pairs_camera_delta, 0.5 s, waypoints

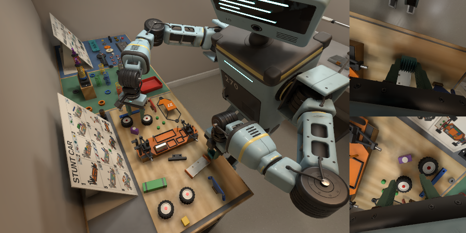R -185 -10 864, -4 67 74, -95 -25 18, 54. L 167 159 791, -4 68 73, 52 64 -56, 33. Base. Camera 742, 4 -68 -73

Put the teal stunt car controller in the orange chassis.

R: position x=-15 y=+44 z=-3 rotation rx=-0.1 ry=-0.1 rz=+0.1 | L: position x=-110 y=-45 z=-7 rotation rx=-2.7 ry=+38.8 rz=+41.4 grip=-32 | base forward=-1 left=+0 turn_left=+0.0
